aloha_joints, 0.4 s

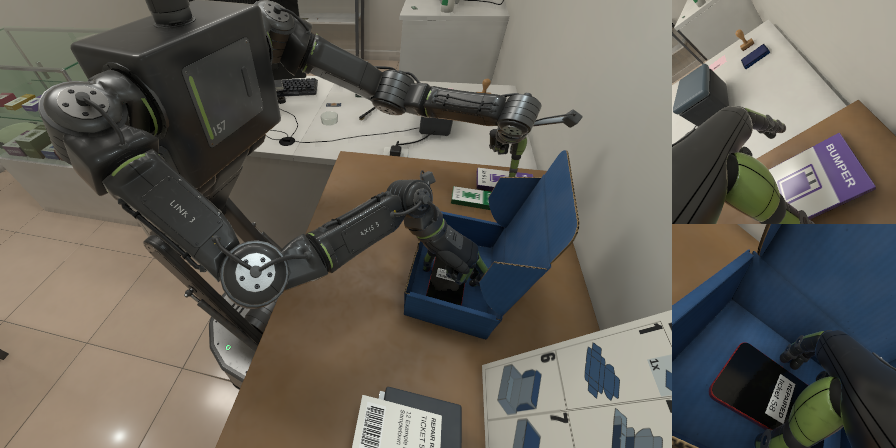R joints 58 8 -75 77 24 -72 61, 559 41 17, 1 0 -100, 99 13 0, 81, tips 15 -1 125, 24 94 126, 6 95 125, -10 40 66, -21 39 60. L joints 57 25 -38 54 5 -103 110, 608 414 69, 16 6 -99, 21 -98 -2, 96, tips 15 12 123, 24 -104 125, 6 -106 126, -10 -40 66, -21 -39 60. Torso joints 424. Base. Camera 570 -425 609, -36 59 -72, 88 47 -6
[0.989, 0.439, -0.662, 0.949, 0.088, -1.801, 1.921, 1.00, 0.015, 0.012, 0.123, 0.024, -0.104, 0.125, 0.006, -0.106, 0.126, -0.010, -0.040, 0.066, -0.021, -0.039, 0.060, 1.004, 0.141, -1.303, 1.344, 0.421, -1.253, 1.073, 0.84, 0.015, -0.001, 0.125, 0.024, 0.094, 0.126, 0.006, 0.095, 0.125, -0.010, 0.040, 0.066, -0.021, 0.039, 0.060, 0.424, 0.000, 0.000, 0.000]

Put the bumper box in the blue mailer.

[0.989, 0.439, -0.662, 0.950, 0.088, -1.801, 1.921, 1.00, 0.015, 0.012, 0.123, 0.023, -0.105, 0.125, 0.006, -0.106, 0.125, -0.010, -0.040, 0.066, -0.021, -0.039, 0.060, 1.027, 0.146, -1.282, 1.380, 0.442, -1.299, 1.063, 0.84, 0.015, -0.002, 0.125, 0.023, 0.095, 0.126, 0.006, 0.095, 0.125, -0.010, 0.040, 0.065, -0.021, 0.039, 0.059, 0.424, 0.000, 0.000, 0.000]
